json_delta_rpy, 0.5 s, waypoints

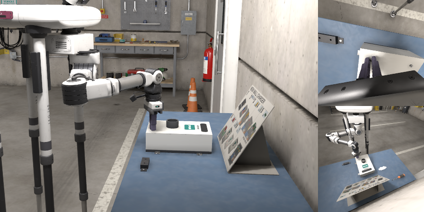R 573 -38 102, 1 1 -100, -59 81 0, 8. Base. Camera 1006 -1517 584, -26 94 -24, 96 27 1

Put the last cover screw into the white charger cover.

{"arm": {"position": {"x": -0.3, "y": -1.2, "z": -2.6}, "rotation": {"roll": 0.0, "pitch": 0.7, "yaw": -65.1}, "grip": 0.00}}
